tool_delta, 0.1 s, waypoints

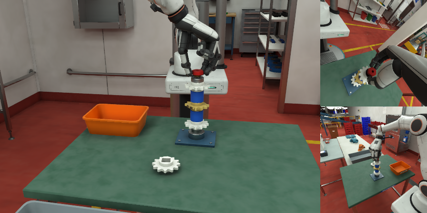R 121 255 1038, -1 100 0, 94 1 35, 39, tips 20 36 177, 34 95 178, 9 97 178, -14 60 80, -31 59 73. Base. Camera 517, -1 35 94, 100 2 0

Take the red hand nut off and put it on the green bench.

R500500501500500507506t501498500i499503500m500503499r500496506l500499506 B500500500
